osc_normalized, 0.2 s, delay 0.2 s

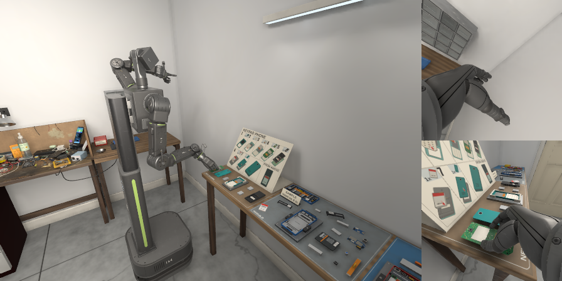R 417 -209 787, 62 1 -79, 1 -100 -1, 19, tips 13 18 105, 13 61 105, 5 37 59, -8 34 53, -17 33 48. L 420 446 1371, 96 17 -22, 23 -92 31, 81, tips 13 10 103, 18 -89 104, 3 -90 105, -11 -90 102, -24 -88 86. Base. Camera -243 -1222 1439, 49 80 -35, 84 -53 -3

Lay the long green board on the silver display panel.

[0.002, -0.284, 0.049, 0.003, -0.060, -0.007, 0.91, 0.000, 0.000, 0.000, 0.000, 0.000, 0.000, 0.000, 0.000, 0.000, 0.000, 0.003, -0.006, 0.000, 0.000, 0.000, -0.002, -0.003, 0.001, 0.000, 0.000, 0.000, -1.00, 0.000, 0.000, 0.000, 0.000, 0.000, 0.000, 0.000, 0.000, 0.000, 0.000, 0.000, 0.000, 0.000, 0.000, 0.000, 0.000, 0.000, 0.000]
